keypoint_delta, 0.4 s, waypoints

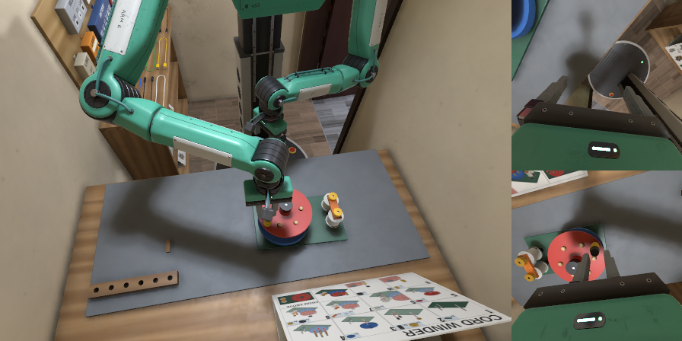R 30 676 320, 0 100 -9, -99 -1 -12, 27. L 45 729 605, 0 100 0, -62 0 78, 110. Base. Camera 851, 0 83 56, 100 0 0

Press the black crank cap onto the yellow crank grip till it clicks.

R449447497540500519460501509 L500500500 B500500500
